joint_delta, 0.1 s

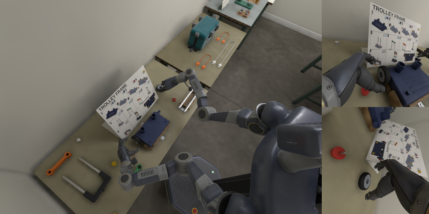R joints 10 47 37 52 24 -81 -132, 658 -342 63, 61 -13 -78, 21 98 0, 88, tips 15 -5 124, 24 98 126, 7 98 125, -10 41 66, -22 39 60. L joints -28 44 86 75 21 -90 -37, 566 152 74, 5 -81 -59, -100 0 -8, 82, tips 15 2 125, 23 -95 126, 6 -95 126, -10 -40 66, -22 -40 59. Torso joints 521. Base. Camera 348 323 1016, 21 -46 -87, -82 -56 10

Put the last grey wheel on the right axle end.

R511511496473505498476499t500501500i500500499m500500500r500500500l500500500 L500500500500500500500501t500500500i500500500m500499500r500499499l500500500 B500500500
